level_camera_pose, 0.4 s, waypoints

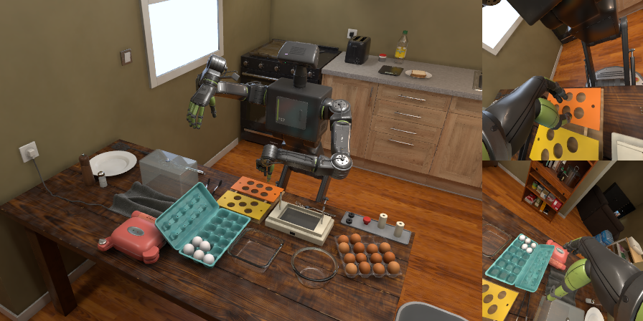R -136 649 1379, 0 100 0, -52 0 -86, 96, tips 15 -12 123, 21 106 124, 4 106 125, -13 107 122, -28 104 102. L 131 1002 1511, 0 100 4, 10 4 -99, 28, tips 15 -25 124, 23 -68 125, 7 -69 125, -10 -40 66, -21 -39 59. Base. Camera 1910, 0 52 86, 100 -1 0
R466662595500600500448500414096t500500500i500500500m500500500r500500500l500500500 L533750628500600504510504401028t500500500i500500500m500500500r500500500l500500500 B500500500

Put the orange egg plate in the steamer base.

L525764640501600504466504406029
